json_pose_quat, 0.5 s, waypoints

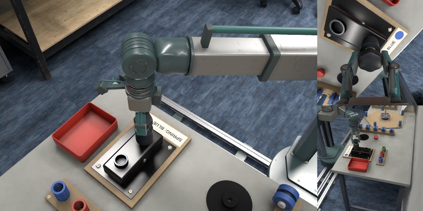R 566 -529 141, 0 0 -100, -85 -53 0, 47. Camera 902 -216 782, -49 -38 -78, -61 79 0
{"arm": {"position": [0.566, -0.529, 0.141], "rotation": [0.001, -0.875, 0.485, 0.001], "gripper": 0.047}}

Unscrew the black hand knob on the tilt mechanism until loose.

{"arm": {"position": [0.565, -0.529, 0.143], "rotation": [0.001, -0.825, 0.565, 0.000], "gripper": 0.062}}
